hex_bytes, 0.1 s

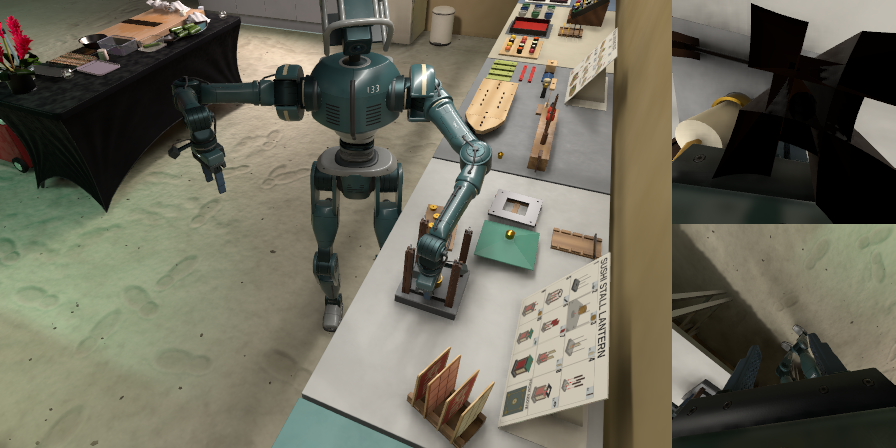R -381 761 1058, 0 100 0, -65 0 76, 66. L 233 1032 847, 7 99 7, -42 10 -90, 4. Base. Camera 1086, -2 66 75, 100 4 0

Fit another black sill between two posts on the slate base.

8008008008008008006628017FF7F3800800800FFF800800800
